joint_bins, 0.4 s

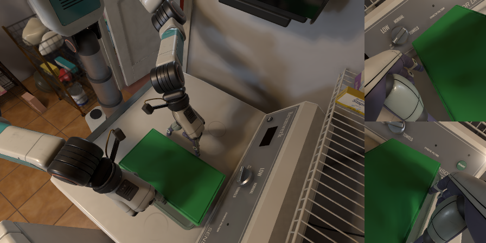R joints 38 47 -33 86 55 -63 21, 594 -310 83, -5 19 -98, 100 2 -5, 65, tips 15 -10 122, 16 103 119, 7 36 87, -8 32 78, -18 32 71. L joints 55 1 -63 71 23 -73 61, 595 -130 71, -4 -15 -99, -100 3 4, 67, tips 17 11 122, 19 -104 119, 6 -36 87, -9 -31 79, -18 -32 71. Torso joints 608. Camera 713 -360 618, -26 45 -85, 82 56 5

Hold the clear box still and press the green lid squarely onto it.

128 128 128 128 129 128 127 179 128 128 128 127 128 128 128 128 128 128 128 128 128 128 128 128 129 128 129 128 128 128 179 127 128 128 125 128 128 128 128 128 128 128 128 128 128 128 128
